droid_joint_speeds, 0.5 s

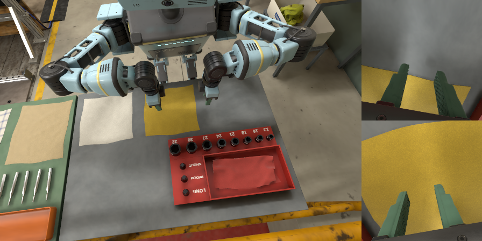R joints 137 36 -90 123 -77 88 -2, 410 -108 75, -1 6 -100, -100 2 1, 36. L joints 138 36 -91 123 -78 87 -5, 416 108 74, 1 -6 -100, 100 -3 1, 36. Torso joints 276. Base. Camera 826 -24 775, -42 0 -91, 13 99 -6

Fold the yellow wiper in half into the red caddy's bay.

[0.00, 0.00, 0.00, 0.00, 0.00, 0.00, 0.00, 0.67, 0.00, 0.00, 0.00, 0.00, 0.00, 0.00, 0.00, 0.67, 0.000, -0.012, -0.105, 0.000]
